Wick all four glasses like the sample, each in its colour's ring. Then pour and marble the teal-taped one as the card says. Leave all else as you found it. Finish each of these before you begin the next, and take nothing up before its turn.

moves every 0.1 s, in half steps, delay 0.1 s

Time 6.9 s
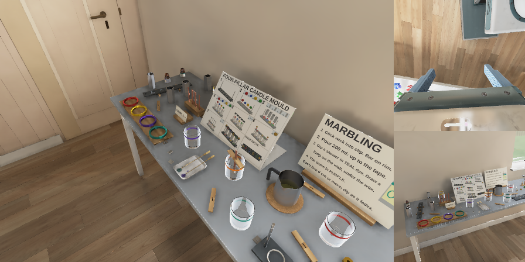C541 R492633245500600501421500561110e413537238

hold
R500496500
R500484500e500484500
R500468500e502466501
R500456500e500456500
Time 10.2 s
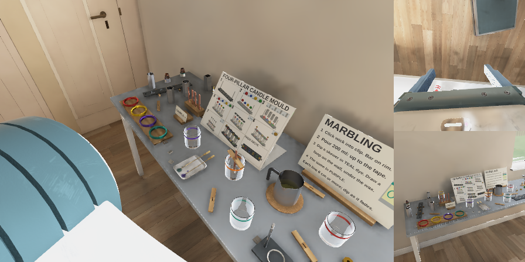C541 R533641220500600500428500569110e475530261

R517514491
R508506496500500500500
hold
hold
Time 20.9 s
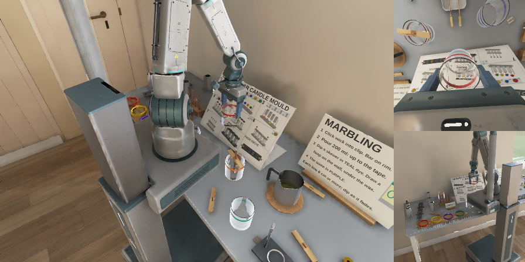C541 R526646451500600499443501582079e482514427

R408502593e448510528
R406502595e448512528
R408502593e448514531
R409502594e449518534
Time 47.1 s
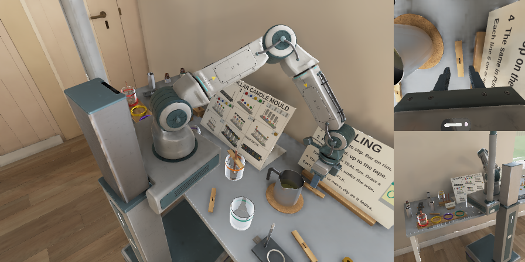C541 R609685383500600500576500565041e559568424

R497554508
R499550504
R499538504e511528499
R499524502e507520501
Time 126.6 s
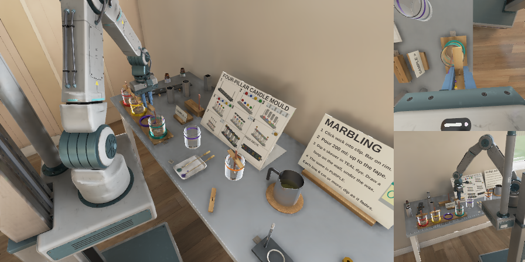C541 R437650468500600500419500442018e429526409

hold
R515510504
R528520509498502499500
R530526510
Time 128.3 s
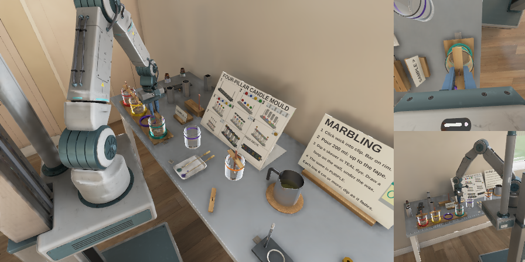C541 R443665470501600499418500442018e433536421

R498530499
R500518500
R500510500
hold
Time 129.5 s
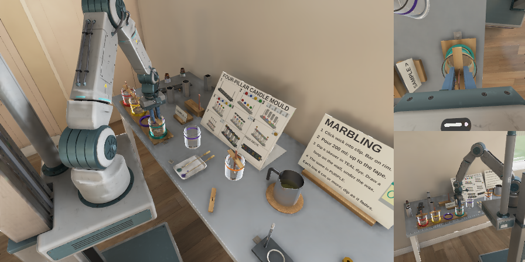C541 R443672470500600500418500442018e434539424

hold
hold
hold
R498486499
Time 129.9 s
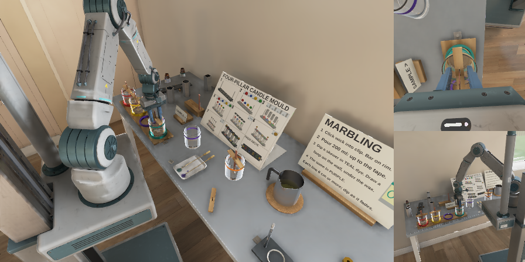C541 R443672470500600499418499442034e434539424

R500460500
R500436500
R501424498
R508432496e489464459
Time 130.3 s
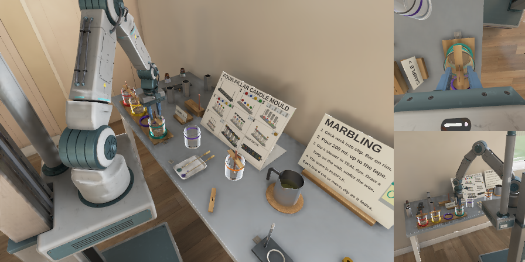C541 R443665470500600500418500442034e434535420

R522454492
R545482482
R573506471
R596524461
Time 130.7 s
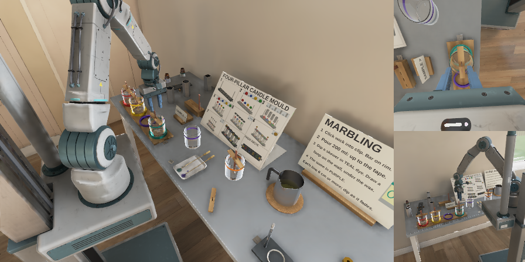C541 R449655468500600499418499442034e437529413

R606536455
R608542455500498500540
R607546457500498500540
R596542461501500498540
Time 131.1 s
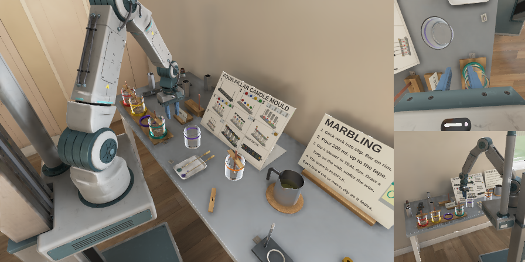C541 R471662459500600500419499442063e451533413

R580534466501500498536
R557524476
R537516485
R518508493
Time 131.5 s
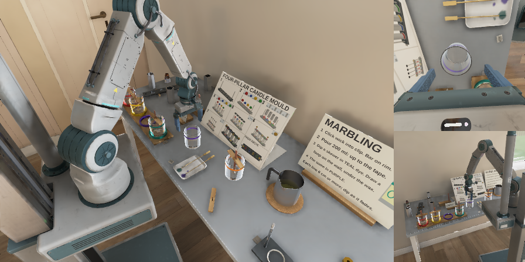C541 R487669453500600500419500442110e461537413

R505502496
hold
hold
hold
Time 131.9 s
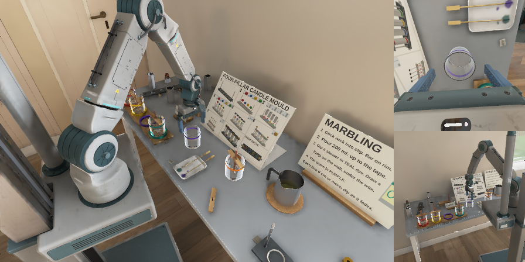C541 R488670452500600500419500442110e461537413

R499520502
R498540503
R499550502
R500546500
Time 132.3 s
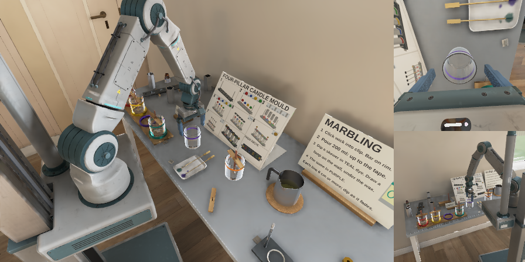C541 R488676453500600500419500442110e463542416

R498534499500500500500
R498522499
R500510500
hold
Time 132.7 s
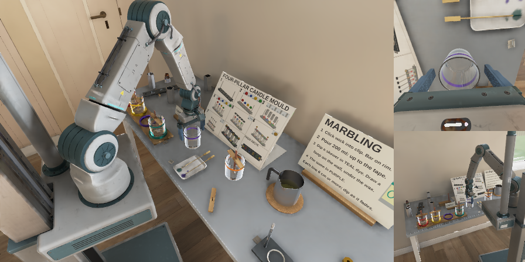C541 R488682453500600500419500442110e465545418

hold
R500500500500500500463
hold
hold
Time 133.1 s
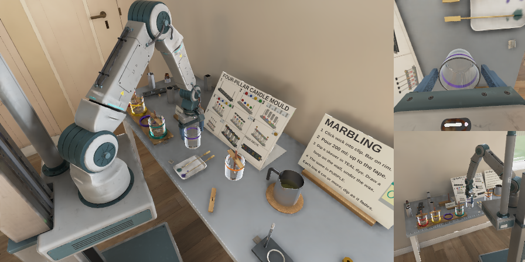C541 R488682453500600500419500442079e465546418

hold
R500496500
R500474500
R499450507
R491434531e465468490
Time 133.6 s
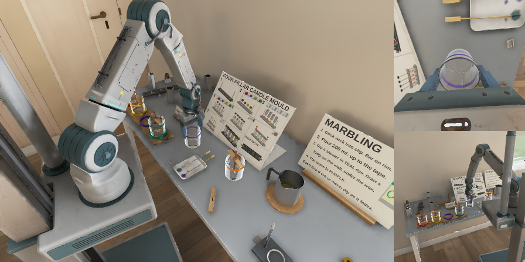C541 R488677453500600500419500442080e464542416

R481432561
R462438585
R446446592
R430450590
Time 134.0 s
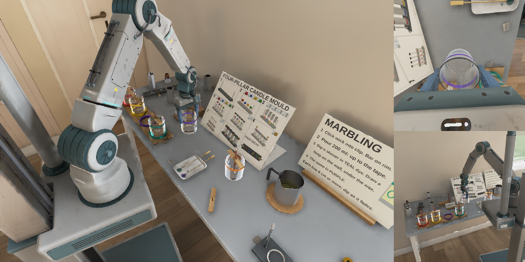C541 R480664468500600499419500442080e454539418

R416450582
R408450573
R403452566
R398454560
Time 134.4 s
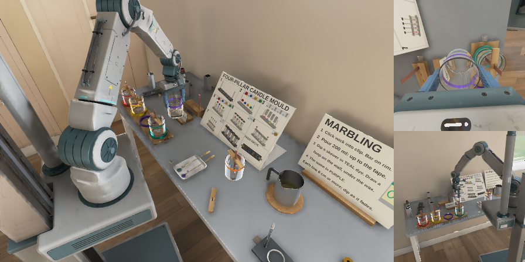C541 R461654484500600500419500442080e442538421

R394456552e435496508
R391458539
R394466529
R410492519
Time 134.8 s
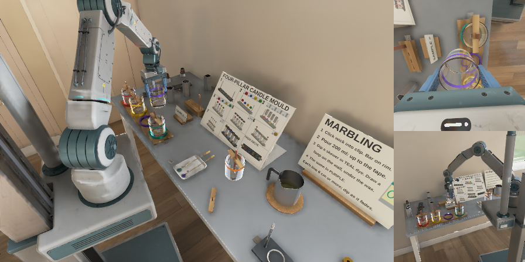C541 R439646493500600499419500441080e429537422

R427522512
R447562507
R462590503
R479594501
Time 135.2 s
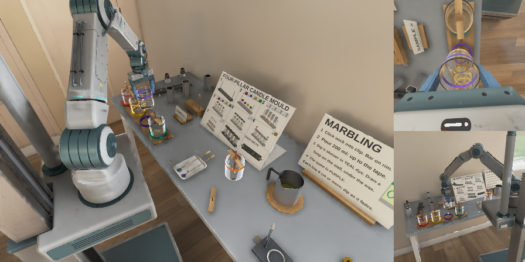C541 R426657494500600499419500442080e424543427

R490578500
R497552498
R500530497
R500512500
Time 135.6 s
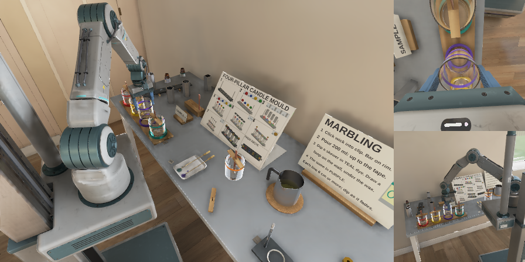C541 R425670495500600500419499442080e424549432

hold
hold
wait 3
R501496498
hold
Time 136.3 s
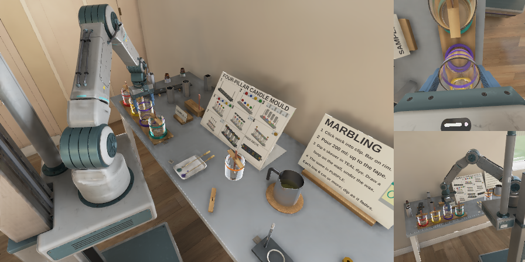C541 R425671495500600499419499442080e424550433

hold
hold
R498514499
R498530499501500498500
R498532499
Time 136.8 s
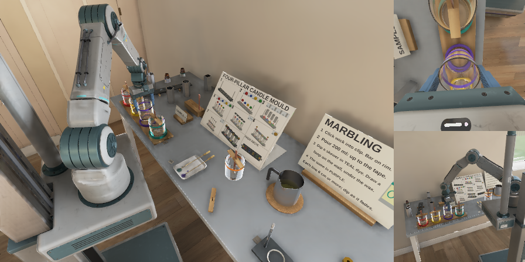C541 R425673494500600499419499442080e423552434

R500524500
R500520500
R500516500
R500508500
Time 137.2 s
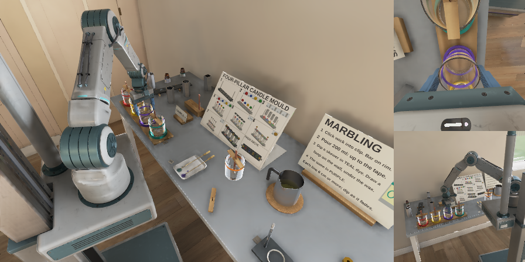C541 R425678495500600500419500442080e423555436

hold
hold
R501502498500500500520
hold
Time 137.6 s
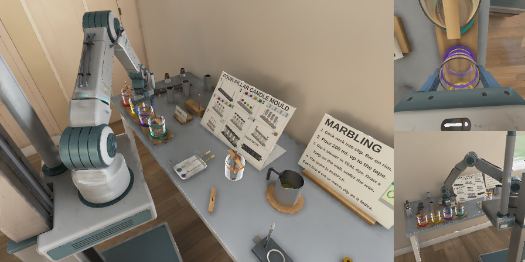C541 R425679495500600500419500442082e424555436

hold
hold
R498484499
R500458500
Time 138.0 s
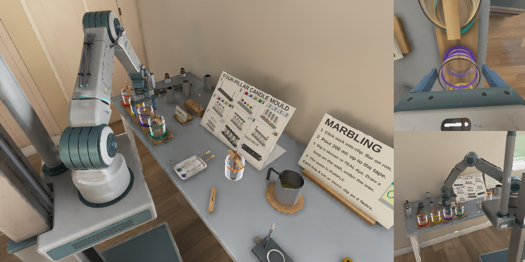C541 R425679494500600500419500442100e424555436

R504442501
R513442503e500470480
R539452508
R575460515
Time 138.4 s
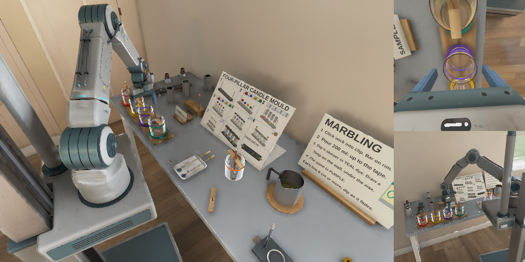C541 R427668495500600500419500442100e425548431

R605468521
R620476525
R624482526500500500460
R627486525500500500460
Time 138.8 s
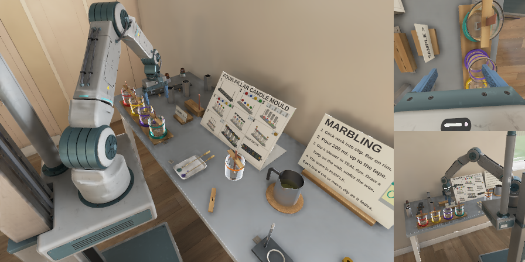C541 R448662500500600500419500442099e438550432

R627488525498500499460
R627488525498500499471e559544513
R614490523500500500500
R597492519
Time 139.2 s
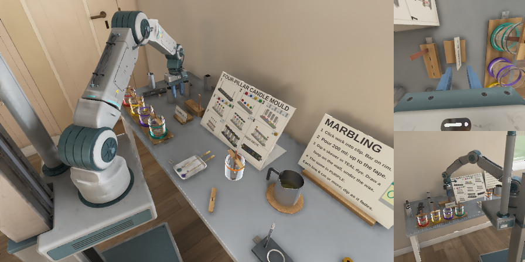C541 R475659506500600499419500441030e451558434

R570494514
R544496509
R521496506
hold
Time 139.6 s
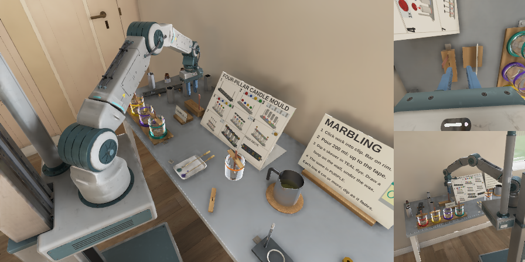C541 R488658509500600500419500441030e457564435

hold
hold
R520506513500500500508
R539516528
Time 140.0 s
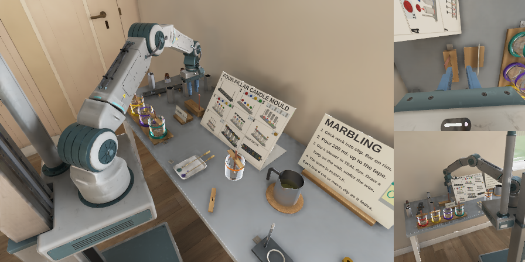C541 R489658509500600500419500441030e458565435

R540536526
R525552517
R511562506501500498500
R503568502
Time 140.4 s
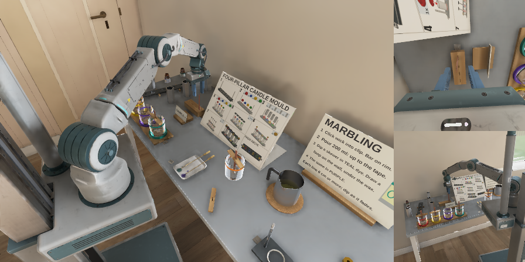C541 R496666514500600499419500442038e462579439

R499554502
R500534500
R500514500
hold
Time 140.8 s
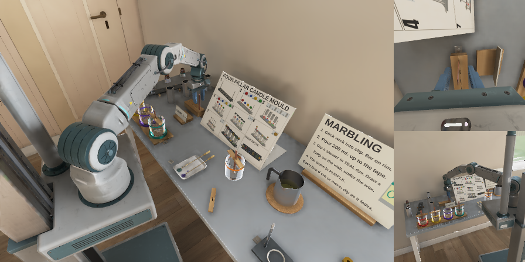C541 R496676514500600500419500442038e463584440

hold
hold
R500498500500500500462
hold
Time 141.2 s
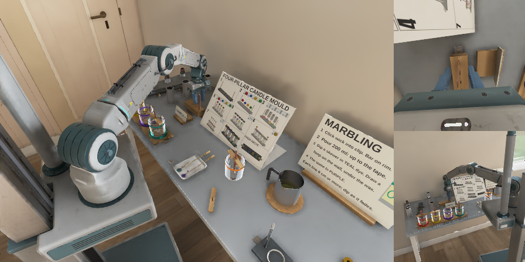C541 R496676514500600500419500442038e463583440

hold
hold
R500496497
R500474497
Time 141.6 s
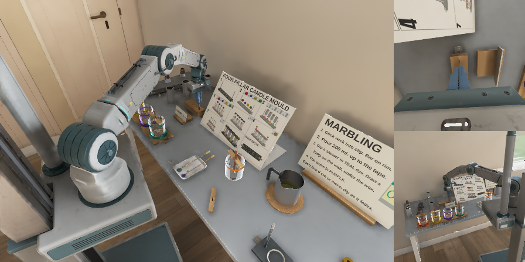C541 R496676514501600500419500442001e463583440

R500448497
R494426488500494500500
R488422473499486502500
R476428443499476502500
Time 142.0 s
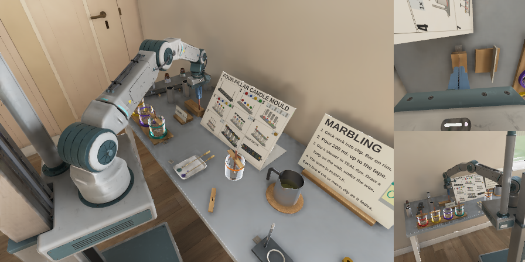C541 R495665512501600500421501439001e461571437

R463444413499466502500e476374446
R453464390500460500500
R449480382500458500500
R449496380499458502500
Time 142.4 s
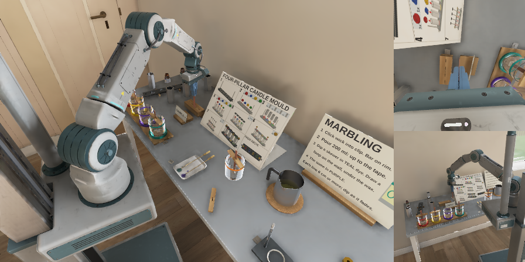C541 R487655494501600501438501422001e457546424

R451504384499460502500
R457512398497468500500
R466520420497476500500
R478524453499486502500
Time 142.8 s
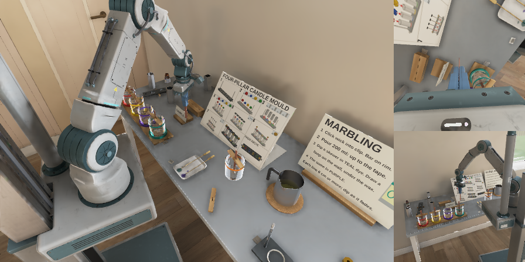C541 R478656471501600500460501408001e455534413

R492522478499492502500
R498514493
hold
hold
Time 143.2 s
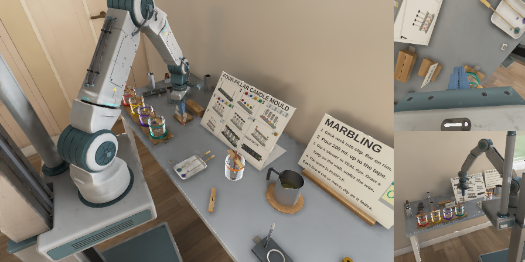C541 R476660467500600500466500406001e456535413

hold
B498500496
B491500484
B481501466
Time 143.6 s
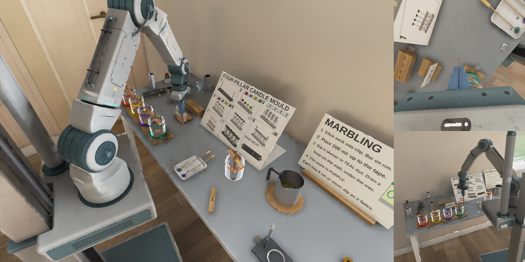C541 R476660466500600500465500406001e456535412

R501498496 B472501448
B466502437
B463502432
B463502431
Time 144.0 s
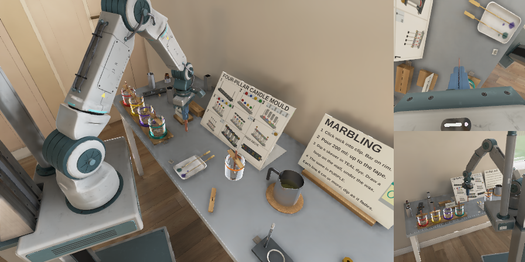C541 R483660450500600500451500413001e454535398

B466502438
B471502448
B479501463
B489501481
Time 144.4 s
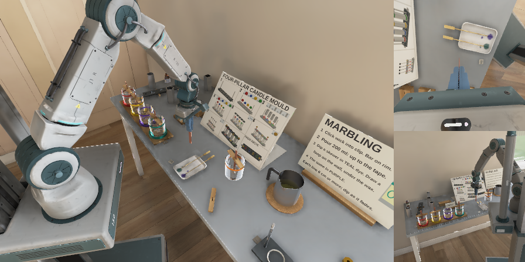C541 R487659432500600500437500423001e450535387

R500500503
R500500503
hold
hold
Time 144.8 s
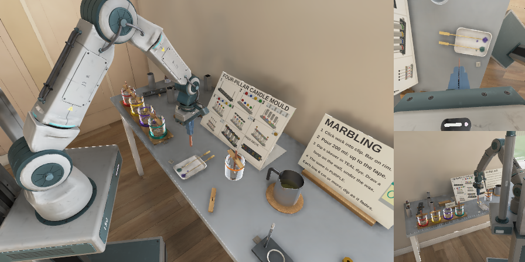C541 R487660430500600500435500424001e449535386

hold
R496502499 B500500500
R479512494
R456524488
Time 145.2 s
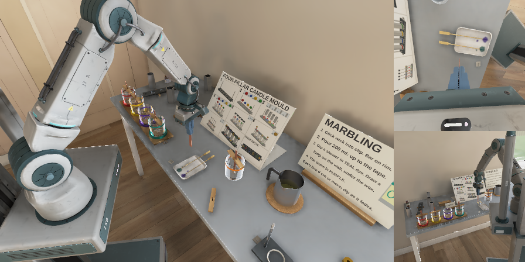C541 R486660430500600500435500424001e449534386

R429536480
R416544478
R422542477
R438534482
